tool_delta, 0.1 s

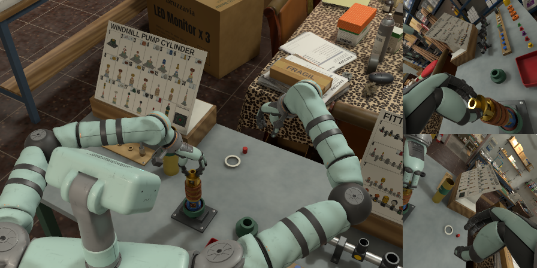R 176 892 949, 0 100 0, -57 0 82, 33, tips 13 17 104, 20 62 106, 5 62 105. L -41 1003 888, -1 100 0, -99 -1 -12, 19, tips 13 -24 104, 20 -56 105, 5 -55 106. Base. Camera 1214, -1 69 72, 100 1 0

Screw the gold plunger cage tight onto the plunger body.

R499500500500500500501t500500500m500500500 L500499500501501450504t500502500i500498500m500497500 B500500500
